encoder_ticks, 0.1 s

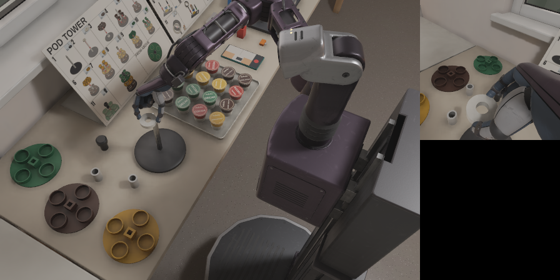R joints 101 47 -101 123 69 -43 81, 456 -5 217, -15 48 -86, 96 29 0, 25, tips 12 13 104, 13 63 106, 5 38 54, -9 36 48, -18 34 44. Torso joints 605. Base. Camera 28 436 999, 27 -48 -83, -88 -48 0
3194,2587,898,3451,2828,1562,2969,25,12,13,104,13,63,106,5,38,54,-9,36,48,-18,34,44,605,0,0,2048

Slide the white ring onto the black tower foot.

3210,2636,863,3431,2882,1605,2879,10,13,21,103,14,55,104,5,38,53,-9,36,48,-17,34,43,604,0,0,2048
